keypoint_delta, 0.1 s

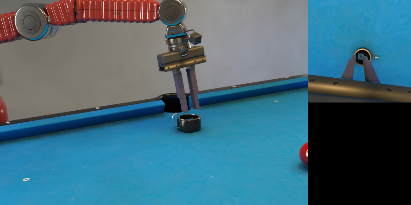R 91 275 1058, 14 99 -3, -92 12 -37, 25. Camera 1105, -1 24 97, 100 5 0

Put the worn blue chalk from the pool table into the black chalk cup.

R496464501500501500500500500
